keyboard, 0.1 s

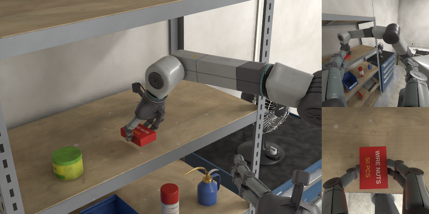R -76 594 1058, -31 88 36, 72 -2 69, 54, tips 0 -40 145, 12 31 146, -12 31 146. L 187 408 563, 17 7 98, 97 15 -18, 126, tips 0 75 145, 12 -74 147, -12 -74 147. Camera 2048, -1 44 90, 100 3 0

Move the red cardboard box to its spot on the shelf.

R> d17 w17 q1 x15
